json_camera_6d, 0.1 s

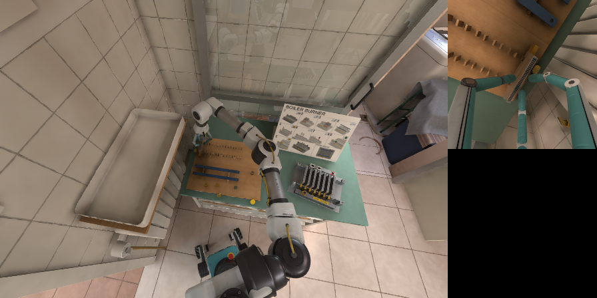R -147 -41 1070, -13 48 87, -98 -21 -4, 28, tips 0 -20 199, 17 10 199, -18 10 200. Base. Camera 990, 0 -50 -87
{"arm": {"position": [-0.147, -0.041, 1.070], "rotation": [-0.164, 0.853, -0.495, -0.977, -0.208, -0.036], "gripper": 0.028, "thumb": [0.000, -0.020, 0.199], "index": [0.017, 0.010, 0.199], "middle": [-0.018, 0.010, 0.200]}, "base": [0.000, 0.000, 0.000]}

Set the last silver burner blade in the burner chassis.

{"arm": {"position": [-0.149, -0.036, 1.081], "rotation": [-0.164, 0.853, -0.495, -0.977, -0.209, -0.037], "gripper": 0.028, "thumb": [0.000, -0.020, 0.199], "index": [0.017, 0.011, 0.199], "middle": [-0.018, 0.010, 0.200]}, "base": [0.000, 0.000, 0.000]}
